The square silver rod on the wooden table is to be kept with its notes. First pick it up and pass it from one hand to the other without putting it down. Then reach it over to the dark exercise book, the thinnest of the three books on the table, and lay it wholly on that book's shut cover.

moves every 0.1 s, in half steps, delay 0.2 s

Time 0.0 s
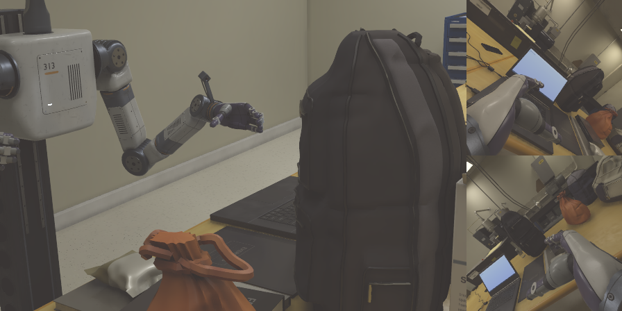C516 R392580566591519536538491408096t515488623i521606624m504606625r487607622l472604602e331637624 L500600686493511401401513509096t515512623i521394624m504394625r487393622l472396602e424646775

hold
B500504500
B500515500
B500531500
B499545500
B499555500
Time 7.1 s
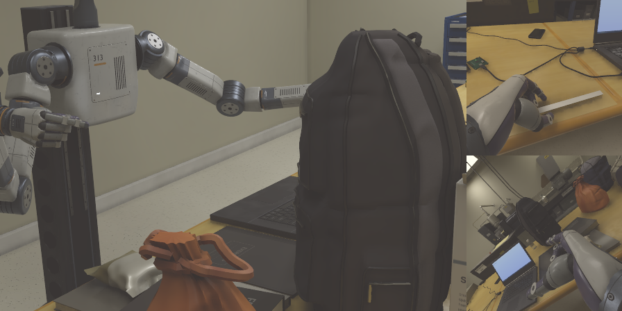C516 R417580603591519536538491408072t515488623i516605624m506544574r490540566l479539560e356637661 L580645769469580449415500553011t516471623i516433624m506457573r490460565l479461559e496611824

L500508498500502500500
Lt499507501
Lt499507501
Lt498506501i500497501
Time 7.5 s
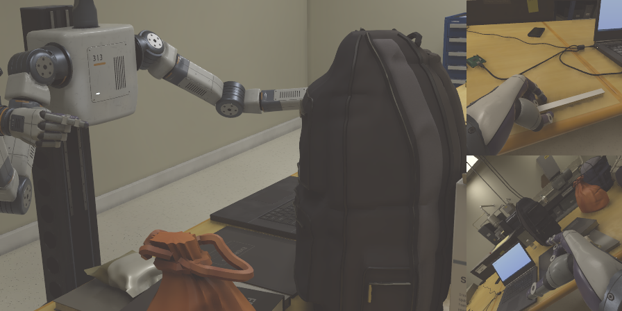C516 R417580603591519536538491408072t515488623i516605624m506544574r490540566l479539560e356637661 L580646769469580449415501553014t516473624i515432625m506457574r490460566l479461559e496611823

Lt498506501
R507500503t500511501i500489501 Lt498497500i499504500
R517498508499498504500t500512501 L500504500i500505500
R533494515497494507500t500514501i500487501 Lt499495500i500506500
R548492521493492509500t500512500i500487500 Lt499495500i500506500
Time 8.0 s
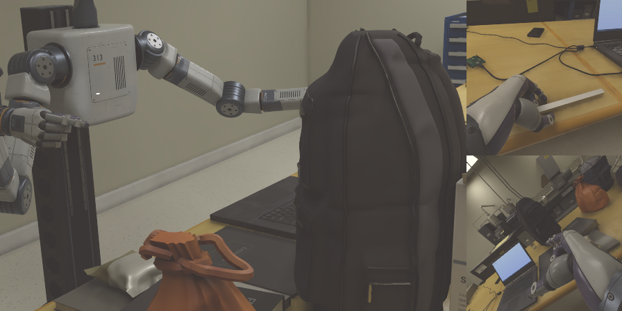C516 R418580604591519536538491408058t515497624i516596625m506544574r490540566l479539560e356637661 L580646769469580449415501553015t516474624i515433626m506457574r490460566l479461559e496611823

R556492526494492511500t500513500i500486500 Lt499496500i500506500
R563492529492490511500t500513500i500488500 Lt499496500i500507500
R566492533492490511500t500511500i500495500 Lt499496500i501507500
R568494532492490511500t500503500i500495500 Lt499495500i501508500
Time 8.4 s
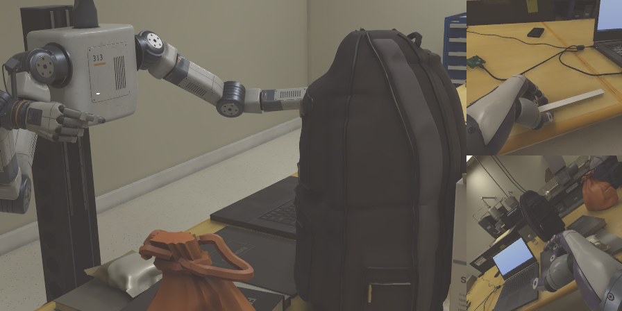C516 R428578609587527540544490411036t515512624i516580625m506544574r490540566l479539560e357635658 L581646769469580449415501553007t516470624i515439626m506457574r490460566l479461559e496611823

R568496532492490513500t500502500i500496500 Lt499495500i501508499
R568496532492490513500t500502500 Lt499498499i500505498
R568498532492490513500i500497500l500500499e526482474 L498498500t499494498i501508497m500500499r500500499l500500499
R566500533492490513500t500508499i500493499m500500498r500500498l500500498e531482477 L498488500t500490497i502512496m500500497r500500497l500500497
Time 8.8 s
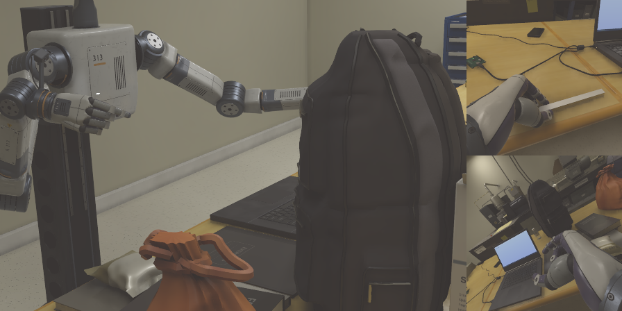C516 R442578616581538545552489415027t515517624i516575625m506544574r490540566l479539560e360632653 L580646769469580449415501553003t516468625i516444626m506457574r490460566l479461559e496611823

R566500533492490513500t500502500i500498500m501500500r500500499l500500499 L497470496t500489497i502512496l501500497
R566500535492490513500t500499500i499502500m500500501r500500501l500500501 L495446491t500492498i501508498m500500497r500500497
R566500535492490511500t500497500r500500501 L487430478t500493498i501506498m500500497r500500497l501499498
R566502535492488511500 L478418463m500500497l500500498
